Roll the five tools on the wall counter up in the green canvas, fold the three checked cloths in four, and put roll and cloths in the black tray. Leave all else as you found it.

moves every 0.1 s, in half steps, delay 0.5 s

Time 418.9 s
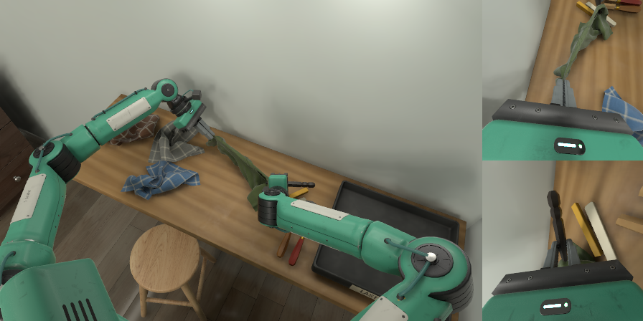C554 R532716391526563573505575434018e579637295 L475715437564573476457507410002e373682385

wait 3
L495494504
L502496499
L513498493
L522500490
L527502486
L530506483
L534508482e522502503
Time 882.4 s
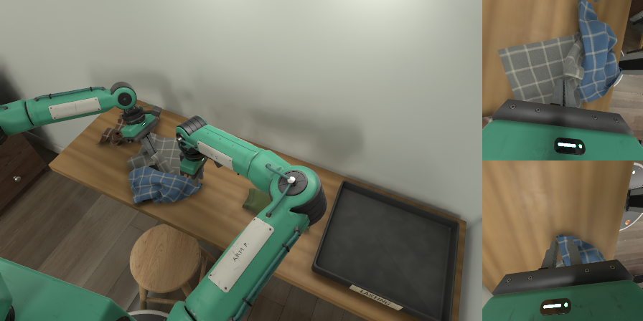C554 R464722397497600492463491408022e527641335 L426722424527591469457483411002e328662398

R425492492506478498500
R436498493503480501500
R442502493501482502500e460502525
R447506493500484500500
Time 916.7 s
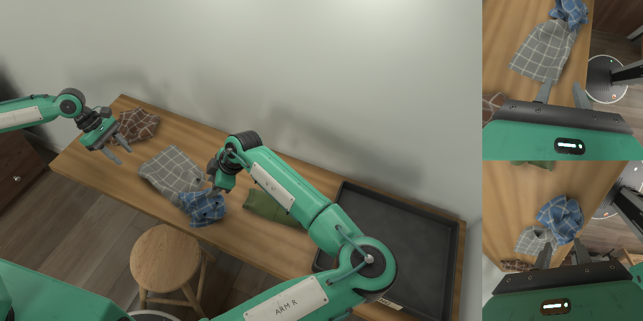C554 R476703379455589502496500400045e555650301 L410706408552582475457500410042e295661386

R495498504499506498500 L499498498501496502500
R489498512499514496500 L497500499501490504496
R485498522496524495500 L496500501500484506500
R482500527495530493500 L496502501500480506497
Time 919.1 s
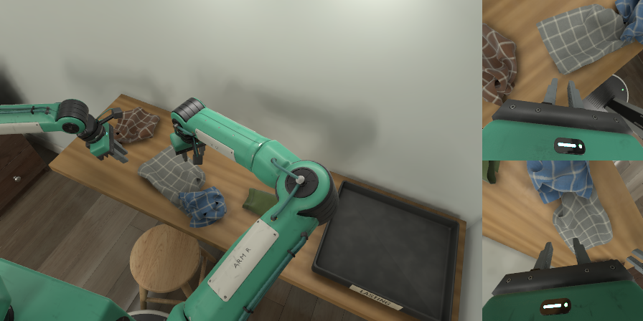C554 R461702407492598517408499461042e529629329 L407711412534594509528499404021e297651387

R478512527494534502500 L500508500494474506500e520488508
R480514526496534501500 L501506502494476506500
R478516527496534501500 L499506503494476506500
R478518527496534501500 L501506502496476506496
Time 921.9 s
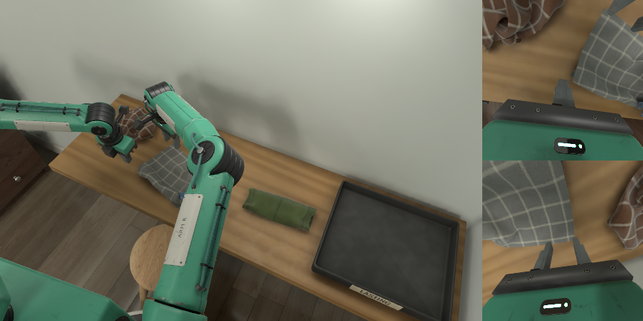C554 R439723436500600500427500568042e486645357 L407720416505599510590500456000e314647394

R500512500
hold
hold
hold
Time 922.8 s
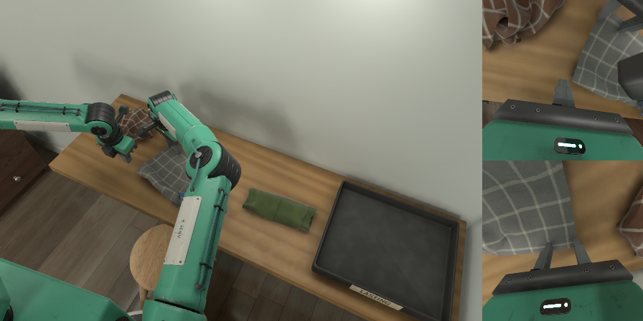C554 R439732437500600500427500568042e484651358 L407720416505599510590500456000e314647394

R504502494500500500495
R504502492
R504502492500500500494
R504502494
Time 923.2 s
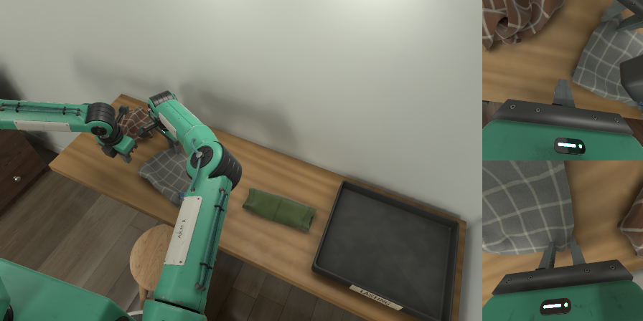C554 R439732436500600500427500568029e484651358 L407720416505599510590500456000e314647394

R504502494500500500494e497500499
R506502494500500500494
hold
R504502494
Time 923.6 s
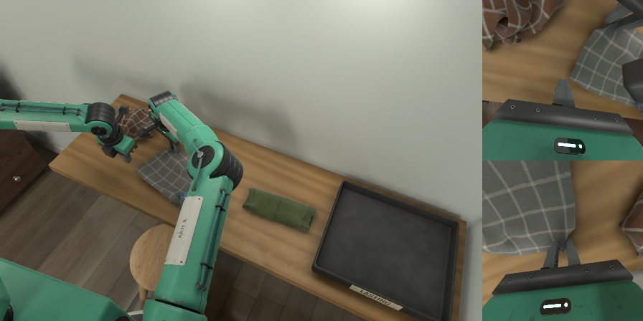C554 R440732436500600500427500568012e485650358 L407720416505599510590500456000e314647394

hold
hold
hold
hold
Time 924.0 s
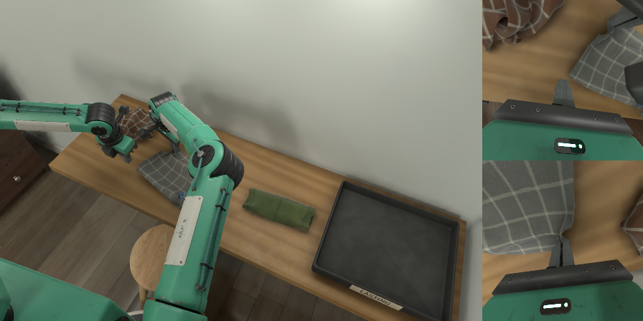C554 R440732435500600500427500568003e486649358 L407720416505599510590500456000e314647394

L504506499499504503500
L506516500497510503500
L511526500495514504500
L513532502493518505500
L513530500493520505500
L512526498493522505500
L511520496495520504500
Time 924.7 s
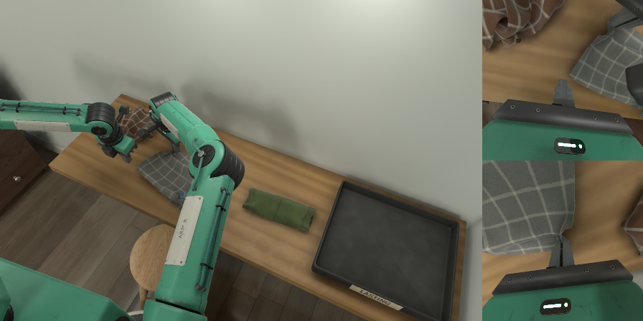C554 R440732435500600500427500568003e486649358 L407720416504599509590500456000e314648394

L511514494495518504500
L509508495497512503500
L511504494
L510502492
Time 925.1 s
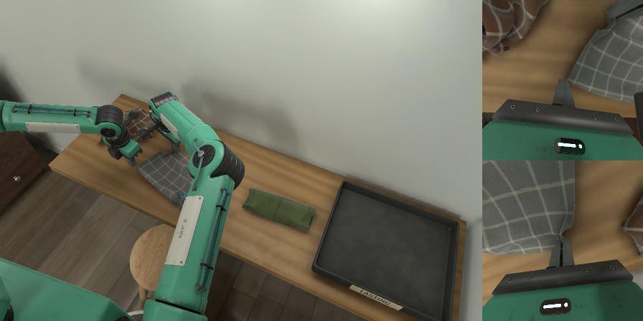C554 R440732435500600500427500568003e486649358 L409727416502600504583500445000e318651396

L508502493
L506500494
hold
L503498497
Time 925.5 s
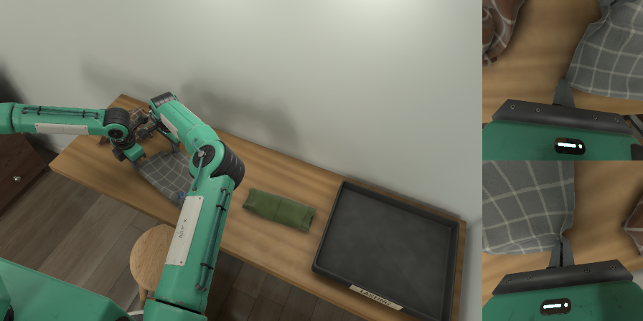C554 R440732435500600500427500568003e486649358 L411730416500600500575500434000e323654397

hold
hold
hold
L501500497e504496501
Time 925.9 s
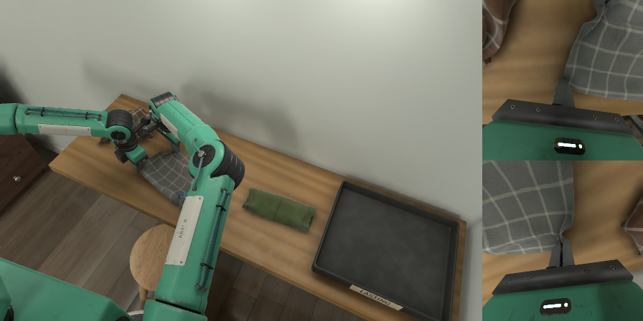C554 R440732435500600500427500568003e486649358 L412731415500600500576500434000e324654397

L501502497
L501504497
L501504497
L501504497
L501506497
hold
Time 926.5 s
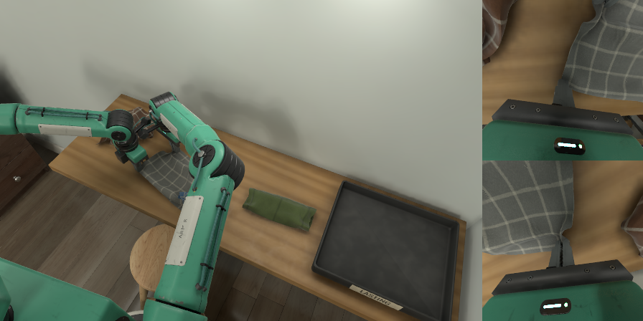C554 R440732435500600500427500568003e486649358 L413731415500600500576500435000e324654397

hold
L499500498500498500500
R502500495 L499494498501496497500
R502496495 L497484499505496496500
R502492495 L494476500507494495500
R502486493500498500500 L491472499507494495500
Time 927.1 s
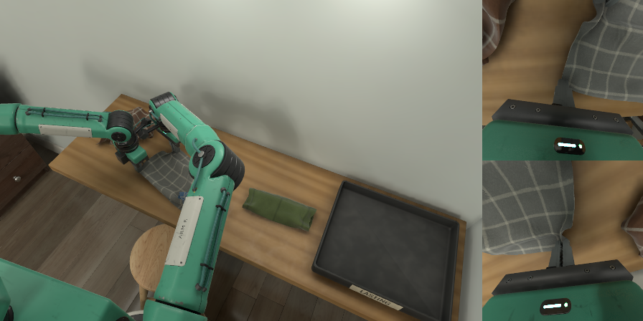C554 R440732435500600500427500568003e486649358 L413732415500600500576500435000e324654397

R499480492500496500500 L487472498508494493510
R497466484500492500500 L478472497510492492500
R494448477500488500500 L469470496510492492518
R493430468501486502500 L460470495511492494500
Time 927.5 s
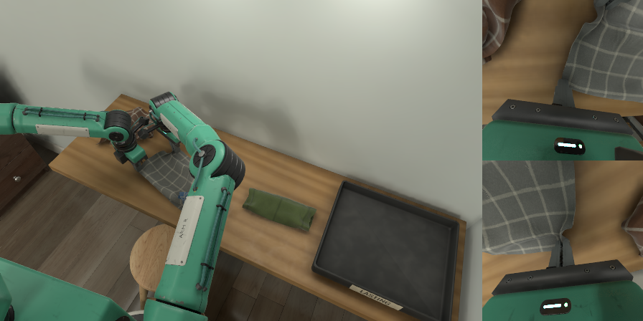C554 R440731435500600500427500568003e486649357 L412729415502600503578500437000e321652397

R491418463501486502500 L453472493513492493507e441488476
R489412457500486500500 L449474493512490492500e437486471
R486410454500484500500 L448476491510490492506e439494471
R486418454500486500500 L452480491509492495500
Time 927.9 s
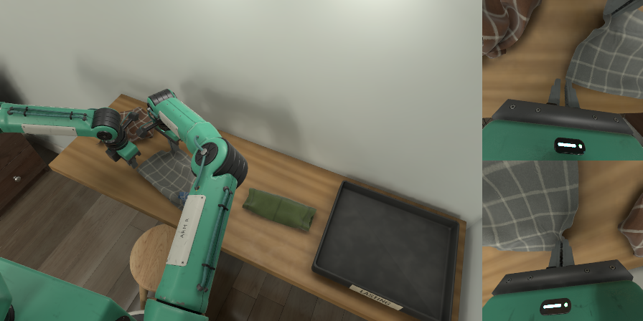C554 R440726433500600500424500565003e487646357 L408725415507599509581500441018e316651395

R486424454498490501500 L457486492509494495500
R485434452 L463490492507494495500
R483436453 L465492491506494498504
R483436451 L464492489504496499500
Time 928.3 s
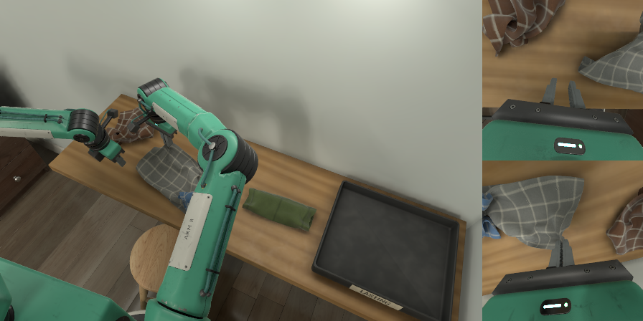C554 R438709425500600501418500557003e492635353 L398719414511598518584500446031e303648390

R481440447 L464492489504496499500
R480440443 L467492490504496499500
R480442443e501458474 L469494490504496499505
R478444442 L471496489504496499500
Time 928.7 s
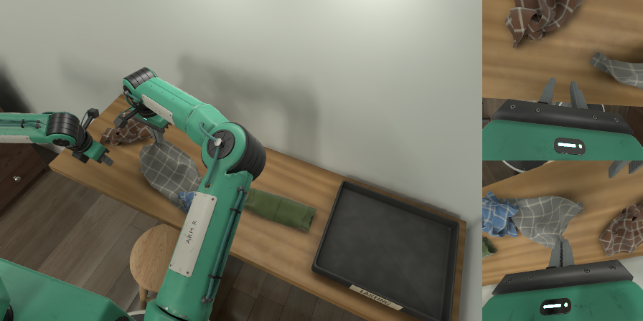C554 R434693415500600500414500551003e497622346 L388716413514596524587500451035e290649382

R477446440 L471496489504496499500
R478452442 L475496490504496499500
R482460449 L480496492504496499500
R486470460 L487498492
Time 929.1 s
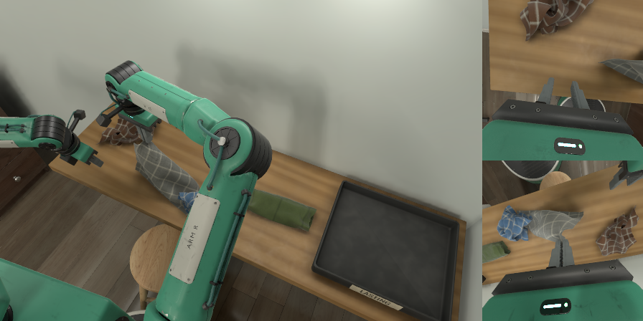C554 R430682405500600500414500552003e498615342 L382715411514595527588500453040e284650378

R490478472 L492498494500498500503e494496494
R495488485
L499498498
hold
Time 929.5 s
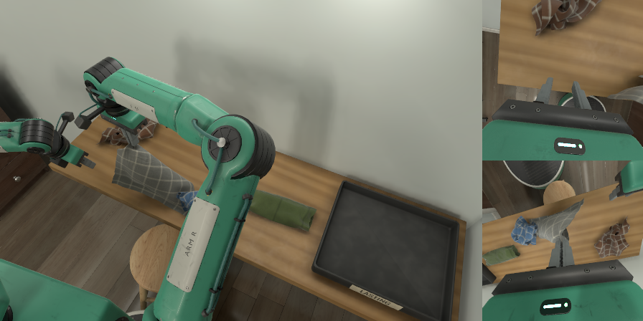C554 R425672393500600500414500552003e499607336 L376715409515594530589500455040e278651373

hold
hold
hold
hold
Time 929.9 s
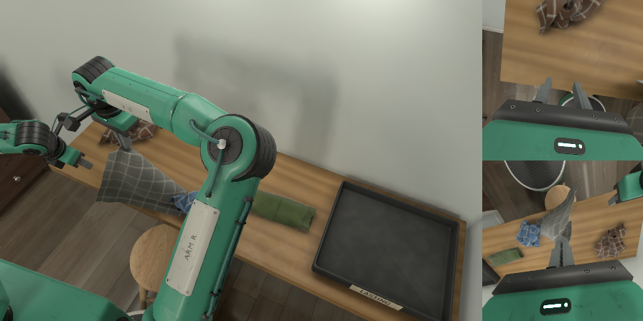C554 R424668389500600500414500552003e499603334 L374715409515594531590500456043e276651371

hold
R502498495
R504498494
hold
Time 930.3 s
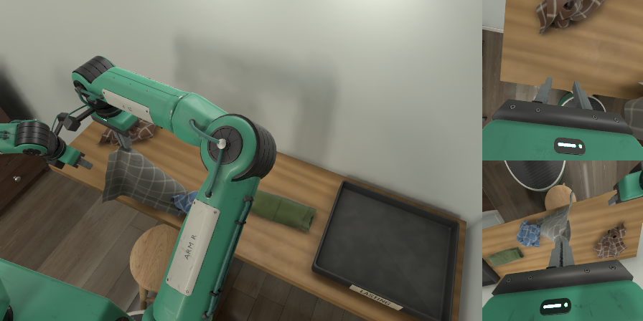C554 R424668389500600500414500552003e499603334 L374715409515594530590500456043e276651371

hold
hold
hold
hold
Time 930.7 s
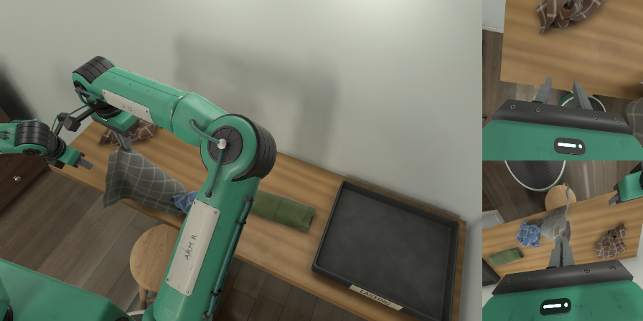C554 R424668389500600500414500552003e499603334 L374715409515594530590500456043e276651371

R501498497
hold
hold
hold
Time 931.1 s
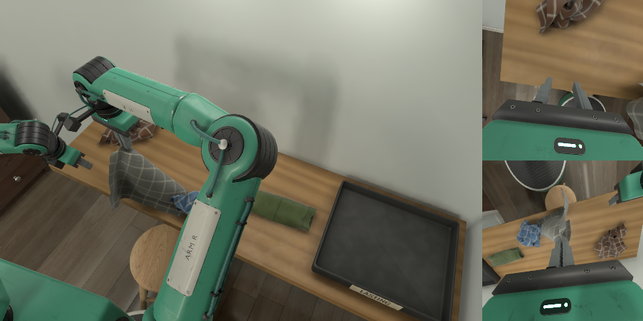C554 R424668389500600500414500552003e499603333 L374715409515594530590500456043e276651371

hold
hold
hold
hold
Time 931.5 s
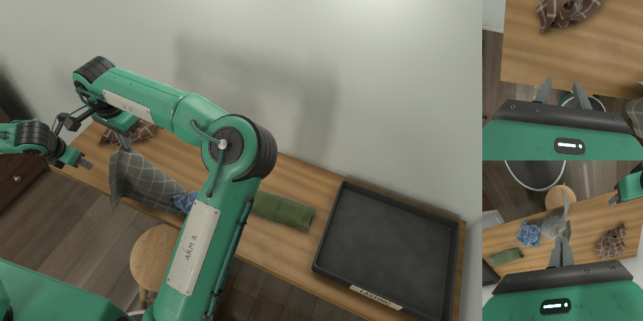C554 R424668389500600500414500552003e499603333 L374715409515594530590500456043e276651371

hold
hold
hold
hold
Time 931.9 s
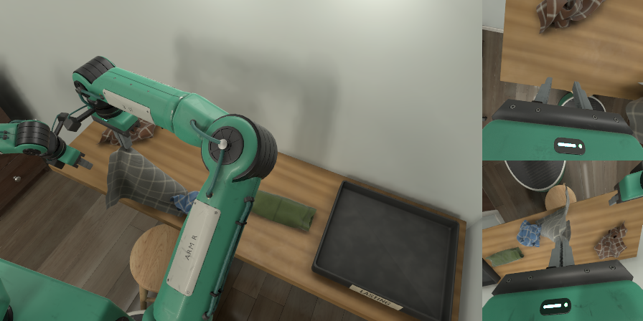C554 R424668389500600500414500552003e499603334 L374715409515594530590500456043e276651371

hold
hold
hold
hold
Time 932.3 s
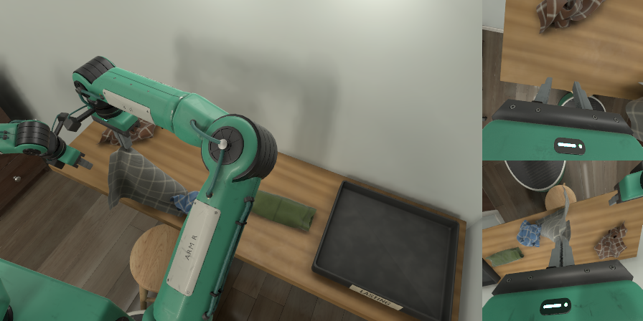C554 R424668389500600500414500552003e499603334 L374715409515594530590500456043e276651371

hold
hold
hold
hold
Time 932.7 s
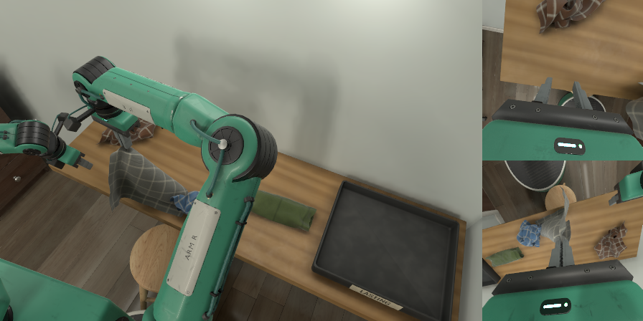C554 R424668389500600500414500552003e499603334 L374715409515594530590500456043e276651371

hold
R508504510 L504496494
R512510523 L507494491498500501500
R518516540 L511492490496500501500
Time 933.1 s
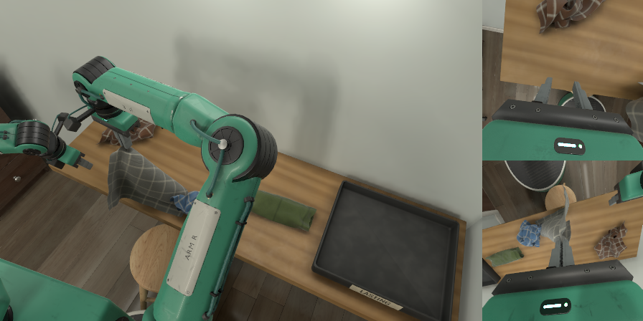C554 R424668389500600500414500552003e499603334 L374715409515594530590500456043e276651371

R524522551 L513490489495500504500
R526528555 L515490488495500504500
R525530553 L517492488494500502500
R523532547 L516492486494500502500
R520534546 L518494485495500504500
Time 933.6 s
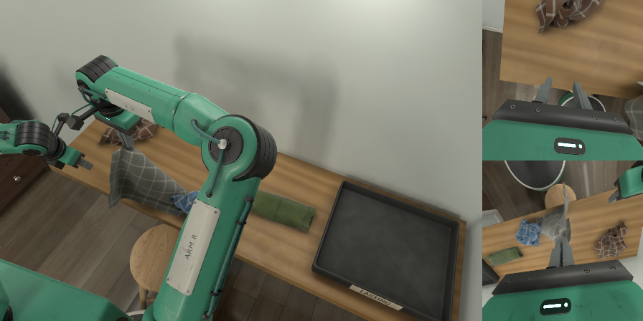C554 R425669392500600500414500551003e499606336 L375714408514594529590500456043e277650372

R520534544 L519494487495500504500
R519536542 L519496487494500502500
R518540540 L519494487494500502500
R518544538 L519494487494500502500
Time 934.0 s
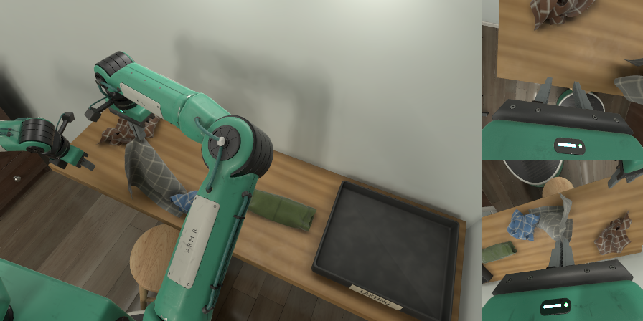C554 R430675403500600499414500551003e498611339 L377713406513596526590500457043e280649374

R517546536 L519494489496500501500
R517546536 L521496486497500503500
R517548536 L521496486495500504500e529486517
R516554535 L523496488494500502500
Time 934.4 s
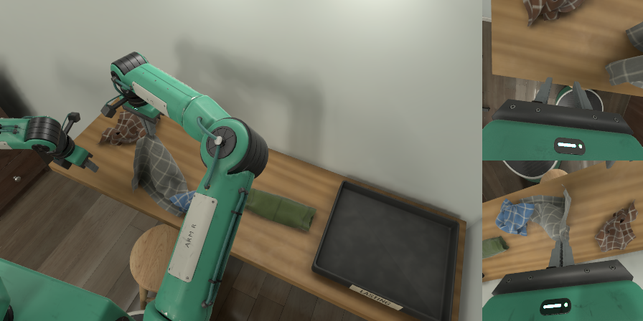C554 R433682413500600499414500552003e496617344 L381712404511597522590500456043e284648378

R516556533 L523496488494500502500
R512556530 L521496488494500502500
R509552525 L519496489496500501500
R509546520 L518498490496500501500
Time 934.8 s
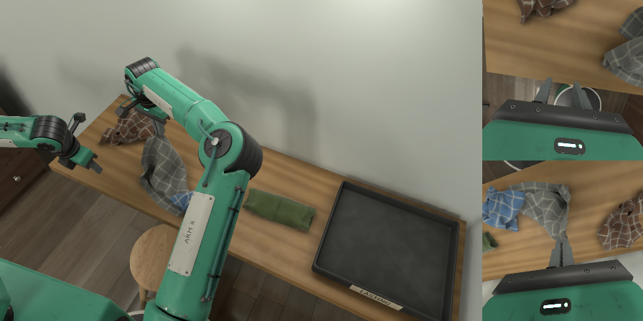C554 R437692422500600499414500551003e494625348 L385712402509598519590500457043e288647381

R509536514 L514498491
R505524509 L511498494499500503500
R503512501 L507498495
R501502497
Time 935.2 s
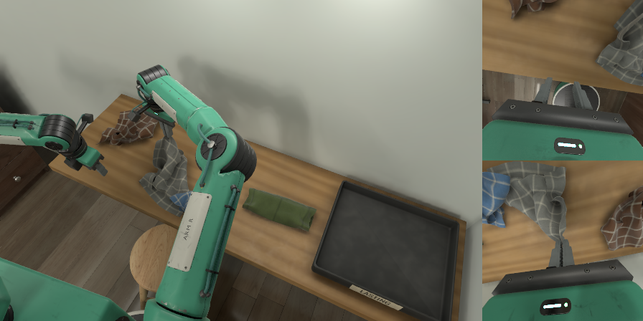C554 R440706430500600499414500552003e491636353 L390711400507599514590500457043e294644384

hold
hold
hold
L514498497498502501500
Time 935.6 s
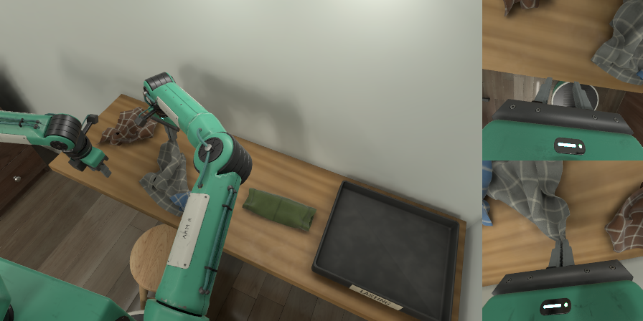C554 R441712433500600500414500552003e490640355 L392711399506599513590500457043e297644386

R501498497 L528500496496504501500
L545504495494504502500
L556506495495504504500
L558508497495506504500
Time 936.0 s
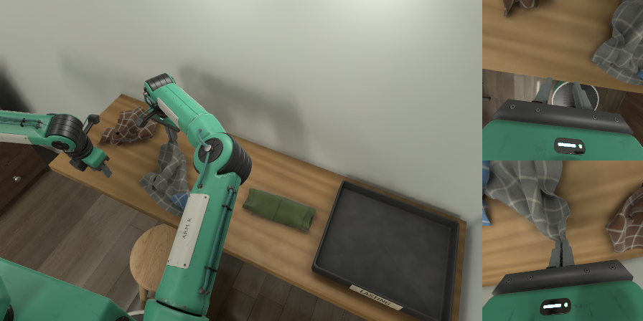C554 R441713433500600500414500552003e490640355 L392711399506599513590500457043e297644386

L556510497494506502500e561498523
L551512499494506502500
L547514501495504504500
L545520501495504504500
